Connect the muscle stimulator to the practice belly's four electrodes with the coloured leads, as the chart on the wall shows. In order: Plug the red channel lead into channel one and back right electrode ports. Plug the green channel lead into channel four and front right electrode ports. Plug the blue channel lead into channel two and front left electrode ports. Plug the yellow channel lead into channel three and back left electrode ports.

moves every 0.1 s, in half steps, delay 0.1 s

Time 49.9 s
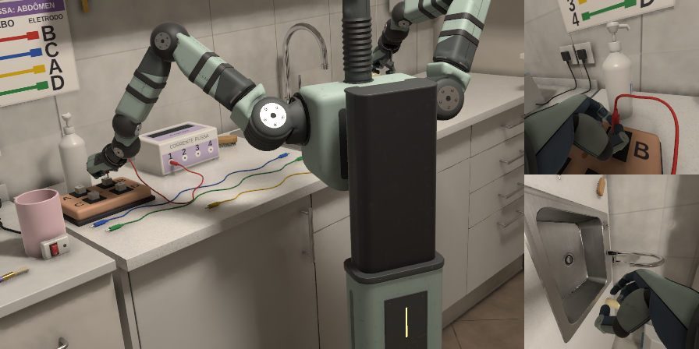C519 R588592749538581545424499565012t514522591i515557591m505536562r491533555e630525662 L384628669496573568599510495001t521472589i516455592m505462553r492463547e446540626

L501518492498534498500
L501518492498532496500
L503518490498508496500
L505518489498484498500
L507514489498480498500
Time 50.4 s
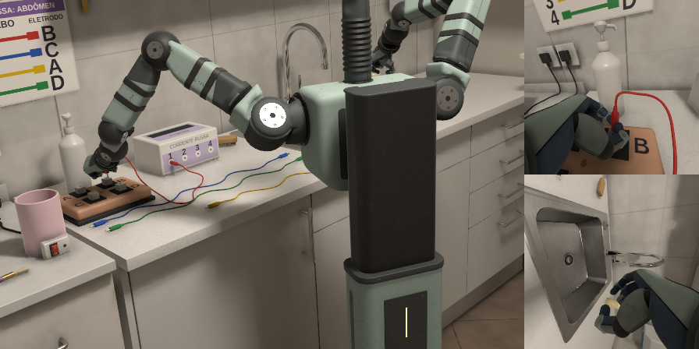C519 R588592749538581545424499565012t514522591i515557591m505536562r491533555e630525662 L384628669510574567596510476000t522471589i516455591m505462553r492463547e441544622

L507510491
L503508492
hold
L501508492500500500500
hold
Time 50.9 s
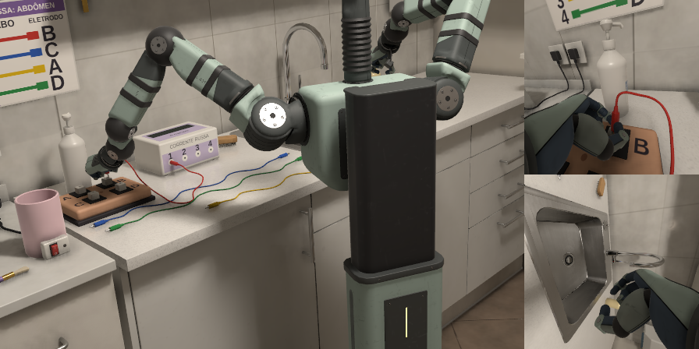C519 R588592749538581545424499565012t514522591i515557591m505536562r491533555e630525662 L384629669504574567598509484000t522471589i516455591m505462553r492463547e443542623

hold
L503514494
L501516494
L501520492
hold
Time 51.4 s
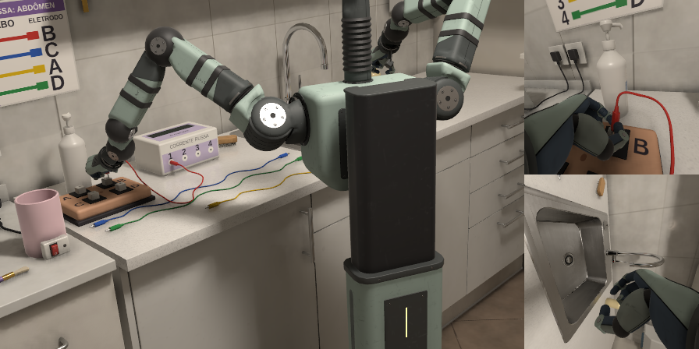C519 R588592749538581545424499565012t514522591i515557591m505536562r491533555e630525662 L384629669504574568598510484000t522471589i516455591m505462553r492463547e443542623

L503520490
hold
hold
hold
Lt497484491
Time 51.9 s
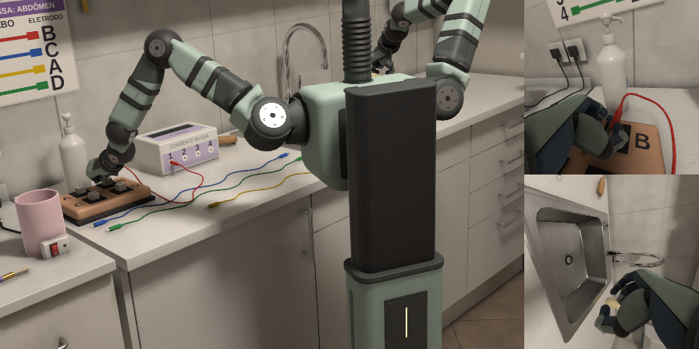C519 R588592749538581545424499565012t514522591i515557591m505536562r491533555e630525662 L385631668504574567598509484000t521471588i516455592m505462553r492463547e442543623

hold
L500502502
hold
hold
L500484502
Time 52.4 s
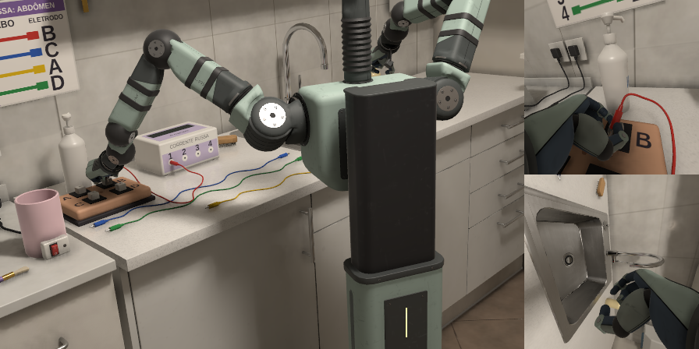C519 R588592749538581545424499565012t514522591i515557591m505536562r491533555e630525662 L385631668504574567598509484000t521471588i516455592m505462553r492463547e442544623

L502468502500502500500
L509460505499510506500
L515462504499520510500t497487493i504515489r500500499
L519468506498528514500t496491496i502512492m500500499
L521474508498532516500t496494497i502509494
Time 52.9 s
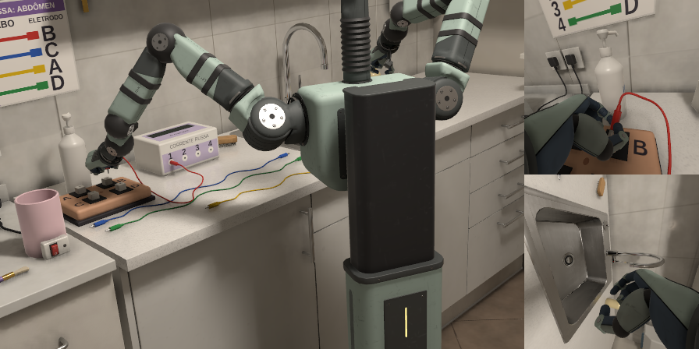C519 R588592749538581545424499565012t514522591i515557591m505536562r491533555e630525662 L386625669506575566597513477000t521471589i516455592m505462553r492463547e445540622

L523478509496534519500
L523480509496534519500
L526482511496534519500
L525486509498532516500
L525488509498534516500t500492497m500501501r500500501
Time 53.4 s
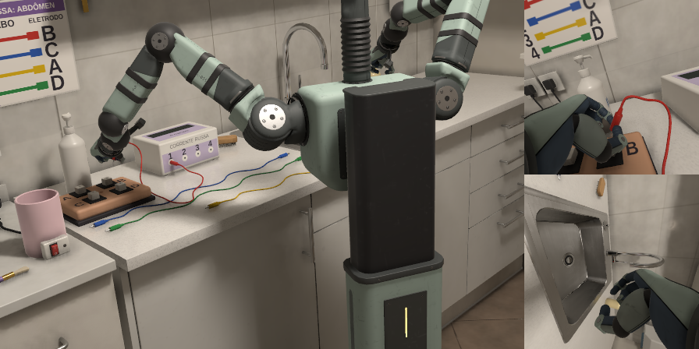C519 R588592749538581545424499565012t514522591i515557591m505536562r491533555e630525662 L392620671512579560583526450002t517473589i516455592m505462552r492463546e444539620

L525492509496534519500
L526498511496534519500
L528502513496532517500
L530506512498534516500
L529508511498534518500t501491497i502509495
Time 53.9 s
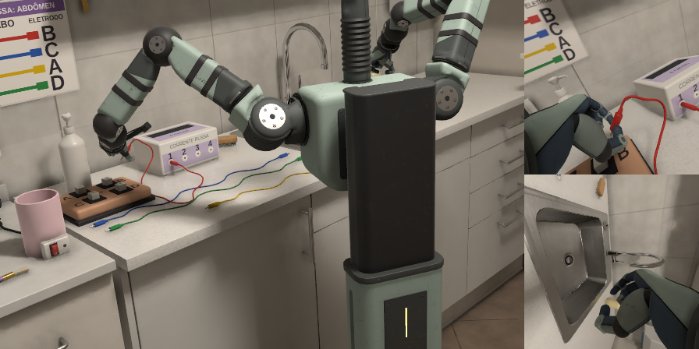C519 R588592749538581545424499565012t514522591i515557591m505536562r491533555e630525662 L398619674516584553559535427001t518473589i516455592m505463553r492463547e443542620

L527510509496532519500
L528510511496532519500
L530510512496534517500e492510497
L529510511496534517500e490508487
L529510511496534517500e493506489
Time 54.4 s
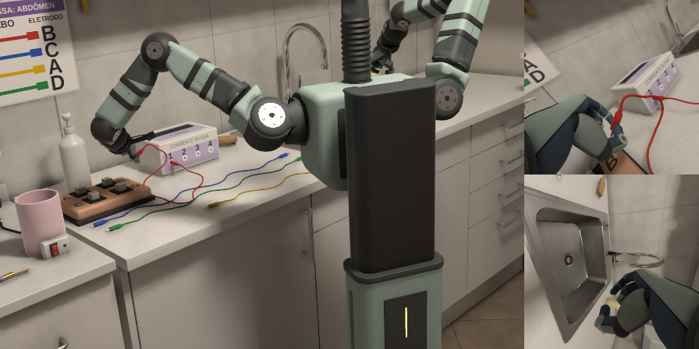C519 R588592749538581545424499565012t514522591i515557591m505536562r491533555e630525662 L405622677517588544529539412001t518473590i516455592m505463553r492463547e440545622

L529512511496534519500e496508502
L529510511498534518500
L529512511496532517500e497508512
L529514511496532519500e497506506
L527516509496532519500e497510510
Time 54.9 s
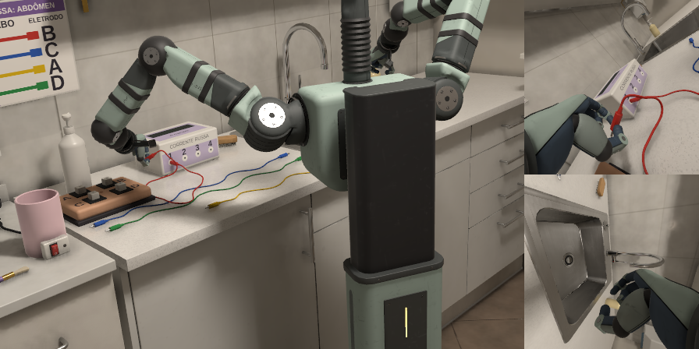C519 R588592749538581545424499565012t514522591i515557591m505536562r491533555e630525662 L412626680514592537495538407001t519473590i516455592m505463553r492463547e439547622

L523520507496534517500
L521524508496534517500
L517530506496532517500
L514532502498528516500e494522519
L508528499497522512500e491520507
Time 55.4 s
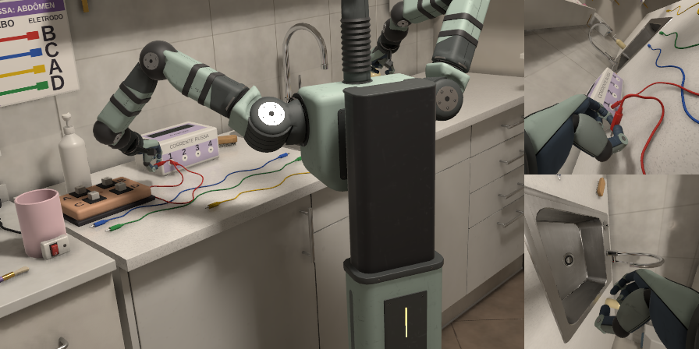C519 R588592749538581545424499565012t514522591i515557591m505536562r491533555e630525662 L417632683509595529463531412001t519472590i516455592m505463553r492463547e438551627

L504520498499516508500e492514499
L504510498498508504500e494510501
Le498504500
L502498500
L502498500
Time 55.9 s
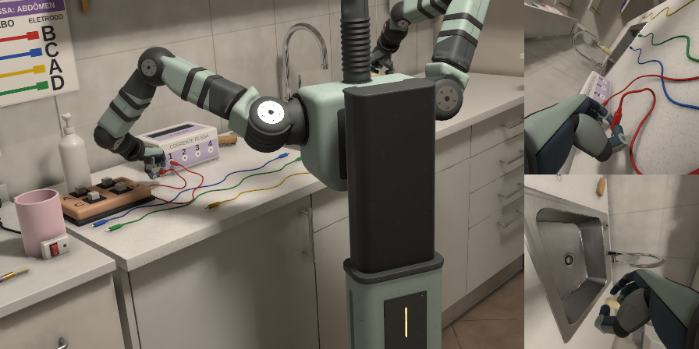C519 R588592749538581545424499565012t514522591i515557591m505536562r491533555e630525662 L418637683506596527451526417001t519472590i516455592m505463553r492463547e437554627

hold
hold
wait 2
L508500503501500508500
L517504506500498518500
L526508511497496529500
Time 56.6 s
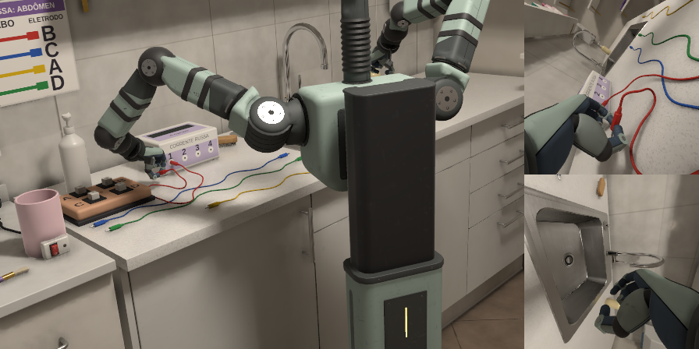C519 R588592749538581545424499565012t514522591i515557591m505536562r491533555e630525662 L418638683505596527450526417001t519472590i516455592m505463553r492463547e438553628

L532510512496496535500
L534512514495496539500t502489495i502510493
L532516514495496539500t502487494i503512492
L528520511496496533500t501488494
L521524508497498525500t499493496i501509494
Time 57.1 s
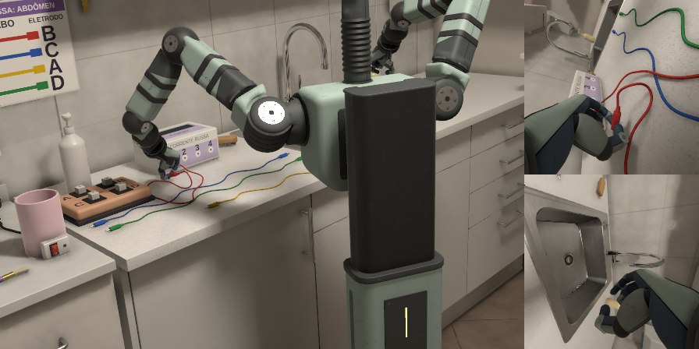C519 R588592749538581545424499565012t514522591i515557591m505536562r491533555e630525662 L424641687475594524448508415000t521472589i516455592m505463553r492463547e452544640

L512528503500498514500t498493497
L504526500501500506500i501510494
L500516498t495491496i497511493
L500506498t497489495i498511493
Lt497487494i501514491
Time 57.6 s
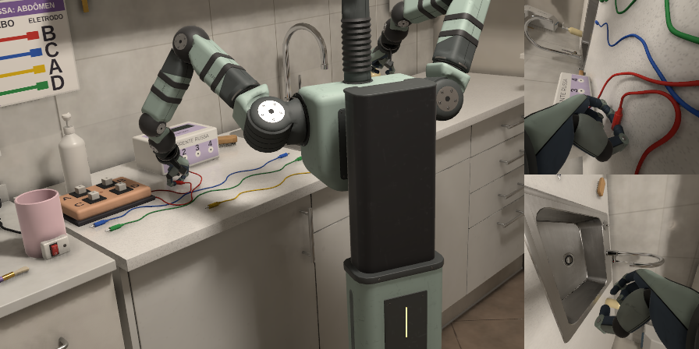C519 R588592749538581545424499565012t514522591i515557591m505536562r491533555e630525662 L427647688464590523449501414001t519473590i518455592m505463553r492463547e455545646

Lt499485493i502515490
Lt500483491i504517488
Lt501481490i504518487
Lt502480489i505520485
L500500498
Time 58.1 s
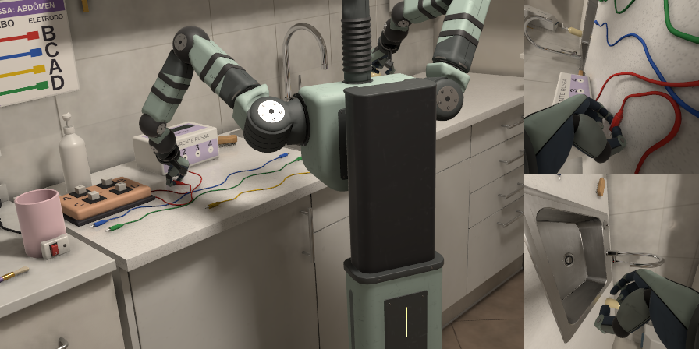C519 R588592749538581545424499565012t514522591i515557591m505536562r491533555e630526662 L427647688464590523449501414001t516473589i516456592m505463553r492463547e455545646

hold
L500500498t502480488
hold
Lt501486493i503514490
Lt500497499i501504498
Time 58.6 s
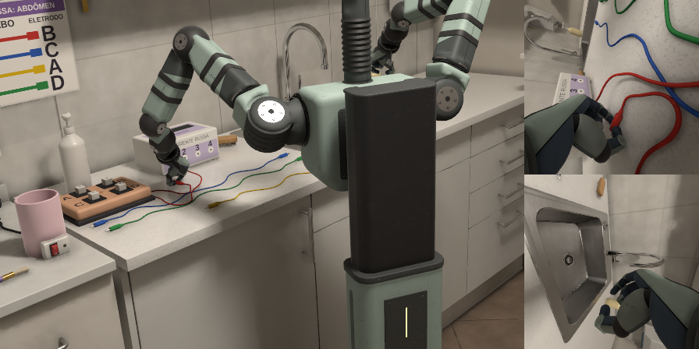C519 R588592749538581545424499565012t514522591i515557591m505536562r491533555e630526662 L427647688464590523449501414001t516472589i516456592m505463553r492463547e456545646

Lt500501500i500501500
Li500499500
Lt500501499
Li500499500
Lt499504500i499497500
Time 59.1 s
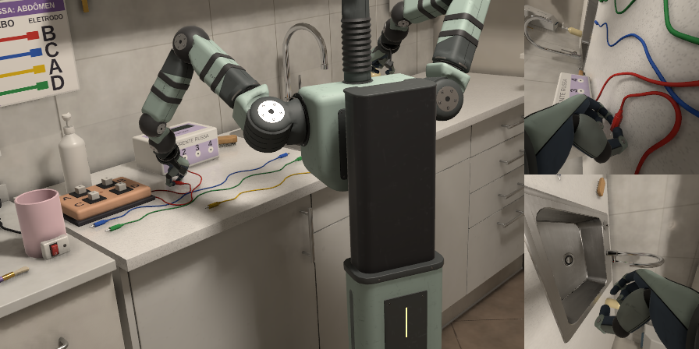C519 R588592749538581545424499565012t514522591i515557591m505536562r491533555e630526662 L427647688464590523449501414003t516475590i516454592m505463553r492463547e456545646

Lt498508501i498489500m500501504r500501503
Lt497509500i498486499m500501506r500502505
Lt498504500i498486499m500501506r500502506
Lt499500500m500500505r500501505
Lt500497500i500500501m500500504
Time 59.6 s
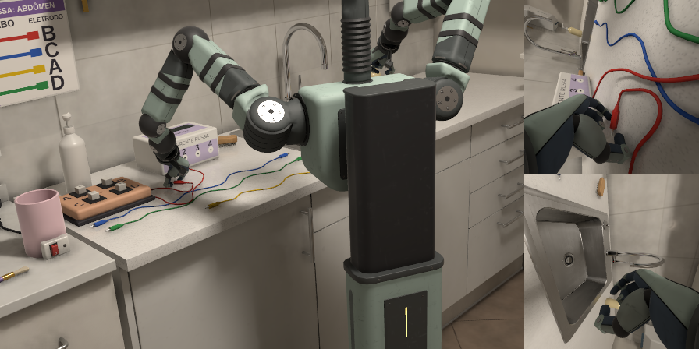C519 R588592749538581545424499565012t514522591i515557591m505536562r491533555e630526662 L427647688464591523449501414018t514483590i514441591m505464558r492465552e455545646

Lt500497500i500504501r500500502
Lt501497500
L502494498t500497500i500503500
L500478498500498504500i500502500
L502464498505496509500t500499500i500501500
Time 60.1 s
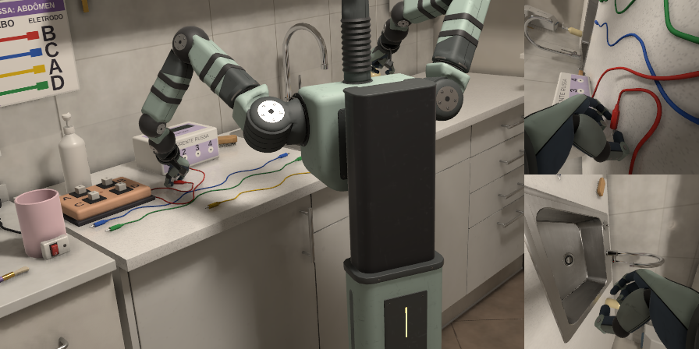C519 R588592749538581545424499565012t514522591i515557591m505536562r491533555e630525662 L427647688464591523449501414013t514479590i514443592m505464562r492466555e456545646

L505460495511494521500
L511468491514492529500
L513472492516492532500
L511478493514492529500
L507484493511494523500
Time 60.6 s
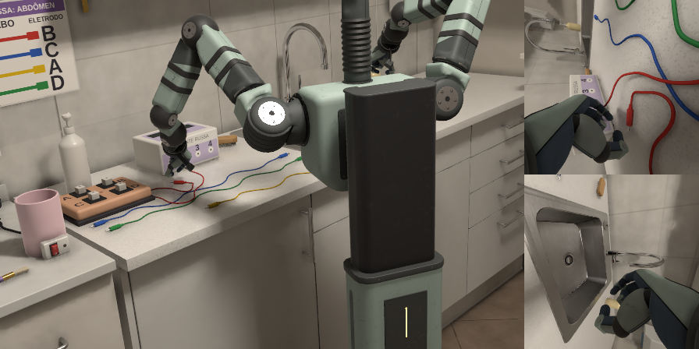C519 R588592749538581545424499565012t514522591i515557591m505536562r491533555e630525662 L428638687447580528454500411012t514478590i514444592m505464562r492466555e462538645

L503488496508496515500
L502494496505498507500
hold
hold
hold
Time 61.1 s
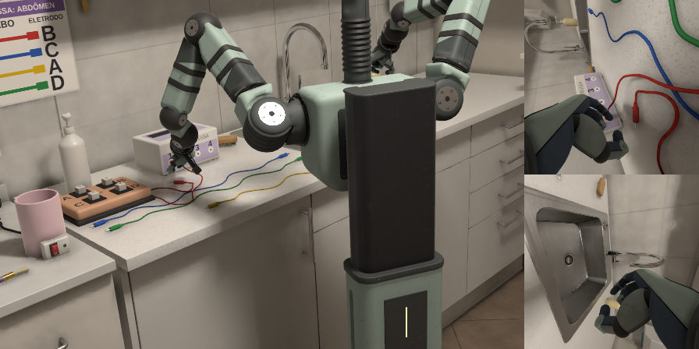C519 R588592749538581545424499565012t514522591i515557591m505536562r491533555e630525662 L428635687437571531457500410012t514478590i514444592m505464562r492466555e464537645

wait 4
L500508500500494502500
L500520504500488502500
L501530508500484502500
L501534510500480504500
L501532508500482504500
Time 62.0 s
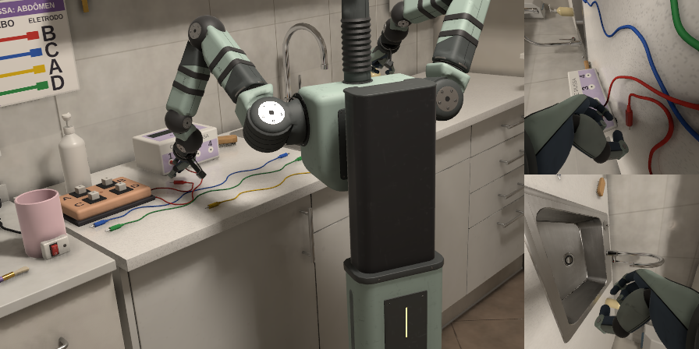C519 R588592749538581545424499565012t514522591i515557591m505536562r491533555e630526662 L428640688434570525465500406012t514478590i514444592m505464562r492466555e465540649

L503528506500488504500
L502524500500492502500
L500520498
L498512496i500499500
L500504496
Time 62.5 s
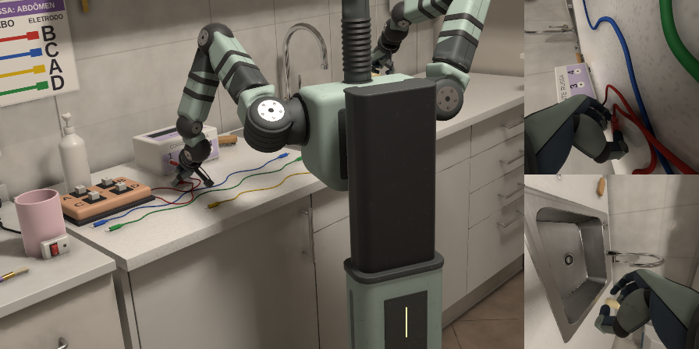C519 R588592749538581545424499565012t514522591i515557591m505536562r491533555e630525662 L428647689430569520473500404012t514478590i514444591m505464562r492466555e470546657

hold
Lt501500501
Lt501499501i500501501
L502504496t501496501i501504501
hold
L502504496t501496500i501505500
Li501506500
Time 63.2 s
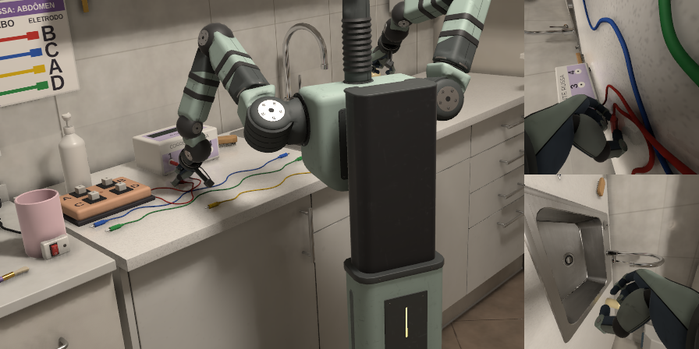C519 R588592749537581545424499565012t514522591i515557591m505536562r491533555e630526662 L429646689430569520473500404009t514475591i514444592m505464562r492466555e470546657

hold
Lt501498500i501506500
L499506494t500498500i501506500
hold
Lt500498500i501506500
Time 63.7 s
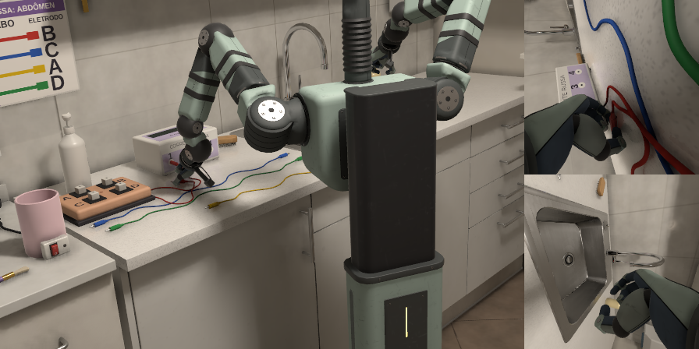C519 R588592749538581545424499565012t514522591i515557591m505536562r491533555e630525662 L429646690430569520473500404003t515472591i515449592m505464562r492466555e470546657

Lt500498499i501505498
L499504492t501490494i502512493m500500498r500500498
L501486490500498498500t502482489i504519487m500500497
L503460490501496494500t503480487i505520486r500500498
L498432486507490489500t502481488i504518487m500500497r500500498
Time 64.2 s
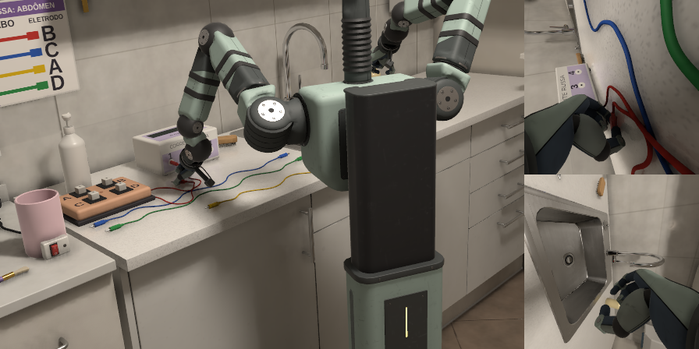C519 R588592749538581545424499565012t514522591i515557591m505536562r491533555e630526662 L429646689431569519474500404001t514471590i515452592m506464560r492466554e470545656

L493420479512482484500t502485491i503515490r500500498
L485430476515478478500t501490495i502511494m500500497r500500498
L477444475515476476500r500500498
L469458474515474474500m500500497r500500498
L467466474517474474500r500500498
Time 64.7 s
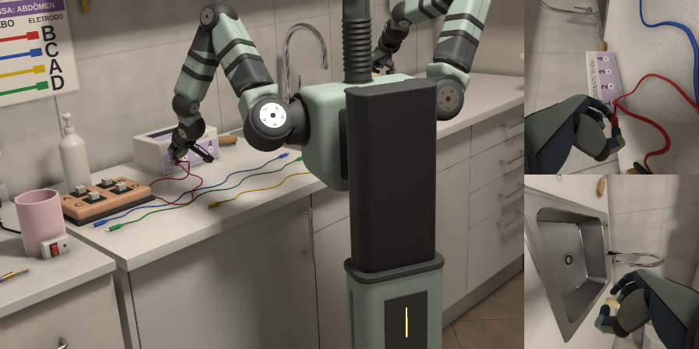C519 R588592749538581545424499565012t514522591i515557591m505536562r491533555e630526662 L426629684439578517490513401000t514471591i518452592m506464556r492466551e473531643

L464472472517474474500
L464476472517472476500t502490495m500499498r500499498
L464478472517472476500
L465480474517474476500
L464480472517474474500
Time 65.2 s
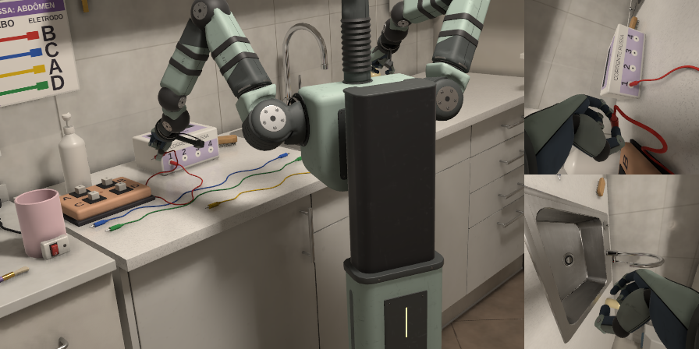C519 R588592749538581545424499565012t514522591i515557591m505536562r491533555e630526662 L418622677454587517518527405001t514471591i518453592m506463553r492465548e469526633

L464480472515474474500r499499499
L464478472515474476500e494496483
L464480472517474476500e498500498
L464480472517474476500e499504506
L464480472517474474500e499504510
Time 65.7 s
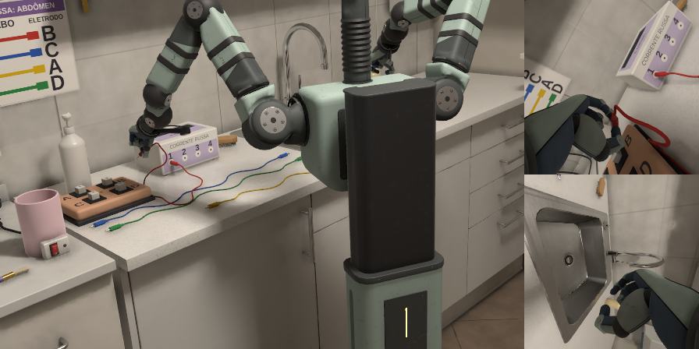C519 R588592749538581545424499565012t514522591i515557591m505536562r491533555e630526662 L409617670471593522546533417001t514471591i518453592m506463553r491464547e466525627

L464478472515474476500e494502501
L464480470517472476500e491500489
L464480470517472476500e489504495
L464480470517474474500e490506499
L466480472515474474500
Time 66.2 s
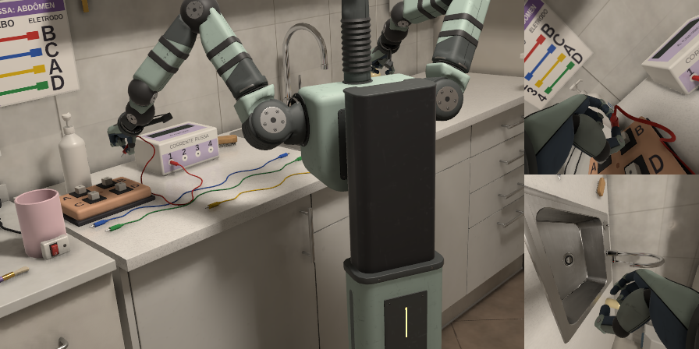C519 R588592749538581545424499565012t514522591i515557591m505536562r491533555e630526662 L400612664487594531571531437001t514471591i518453592m506463553r491464547e465525626

L466482472517474476500t503490495e487504492
L464480470517474476500e486506500
L464480470517474476500e486506498
L466480470517472474500e486508500
L466482470517472474500e485508496
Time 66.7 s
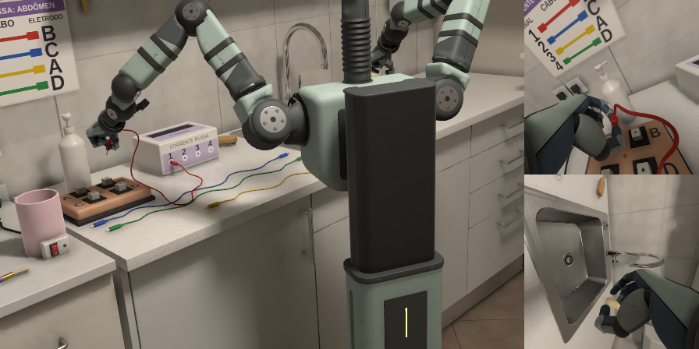C519 R588592749538581545424499565012t514522591i515557591m505536562r491533555e630525662 L391607657499590543589521459001t515471591i518453592m506463553r491464547e461527624

L469482474515476476500e485506490
L471482475513478478500e485506490
L477486479510482485500e488508497
L484490484509486489500e490508503
L493494491505492493500
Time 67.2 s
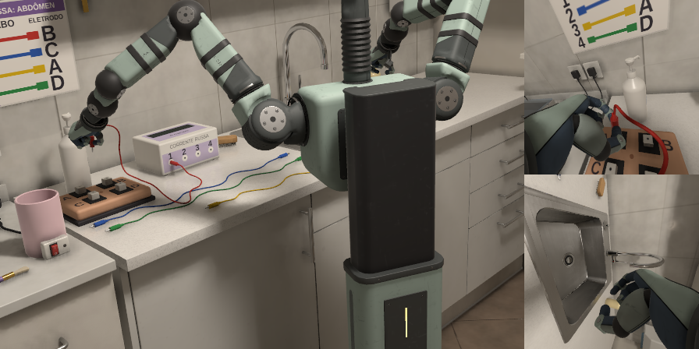C519 R588592749538581545424499565012t514522591i515557591m505536562r491533555e630525662 L383603651507583555598505480001t515471591i518453592m506463553r491464547e458529622

hold
hold
hold
hold
hold
L504496500
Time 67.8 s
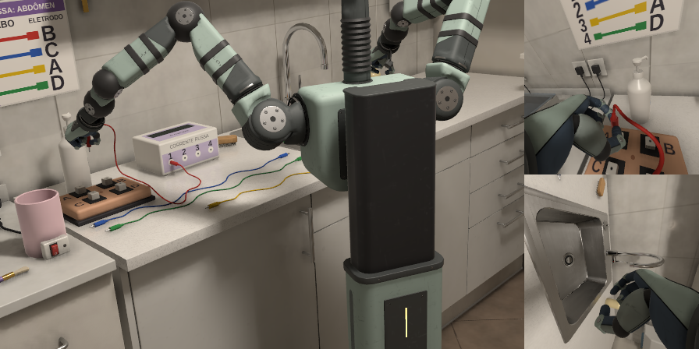C519 R588592749538581545424499565012t514522591i515557591m505536562r491533555e630525662 L382602650507581558599503484001t515471591i518453592m506463553r491464547e457529623

hold
hold
hold
L504506516504500500500t503490494
L506516535510500499500
L509528559514500496500
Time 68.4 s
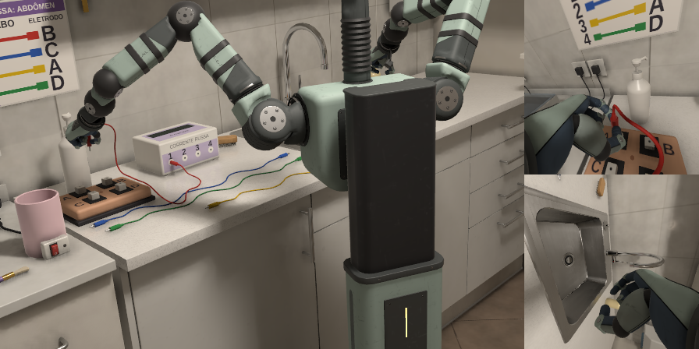C519 R588592749538581545424499565012t514522591i515557591m505536562r491533555e630525662 L382602651507581558599503484001t515471591i518453592m506463553r491464547e457529623

L511534571516500496500
L512546565516500496500
L510558545512500499500
L505564522
L500564504
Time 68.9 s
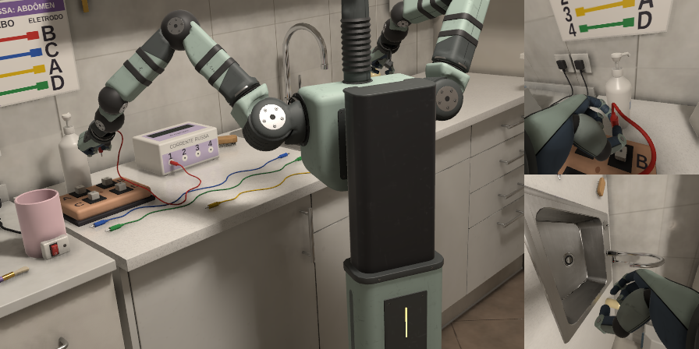C519 R588592749538581545424499565012t514522591i515557591m505536562r491533555e630525662 L384613667510573568599502483001t517471591i518453592m506463553r491464547e452535627

L500552496e473534511
L502538498
L502518500
hold
hold
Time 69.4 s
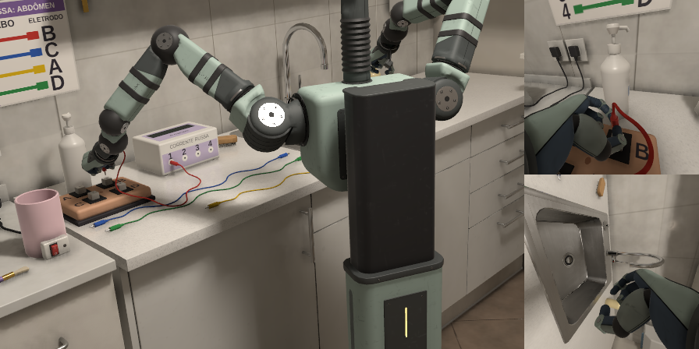C519 R588592749538581545424499565012t514522591i515557591m505536562r491533555e630525662 L384625668510572568599502483001t517471590i518453592m506463553r491464547e446542629

hold
L504498498498498500500
L506502499494498503500
L506504499492500503500
L506506499
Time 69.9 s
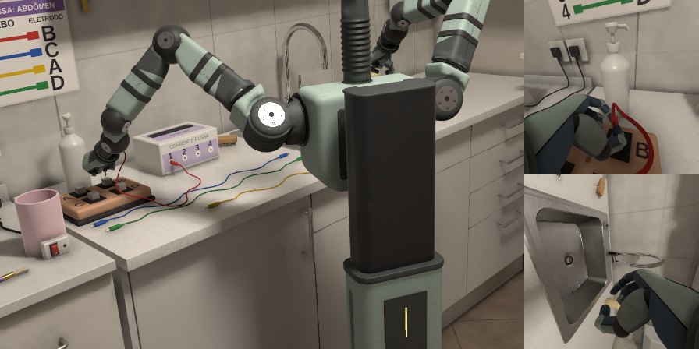C519 R588592749538581545424499565012t514522591i515557591m505536562r491533555e630525662 L384626668509574567599503484001t517472591i518453592m506463553r491464547e447542630

L504506498
L502506498
L502506498
L502506498
L502506498
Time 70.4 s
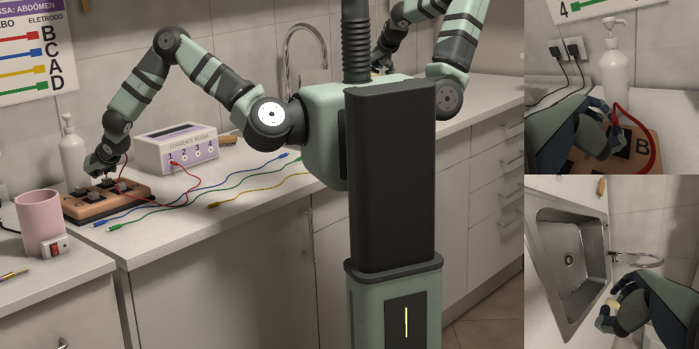C519 R588592749538581545424499565012t514522591i515557591m505536562r491533555e630525662 L384628668509575566599503484001t517472590i518453592m506463553r491464547e446543631

L502504500t502489495i500511493
Lt502486493i500513491
Lt502484492i502515490
Lt502482490i504516489
Lt501481488i504517487
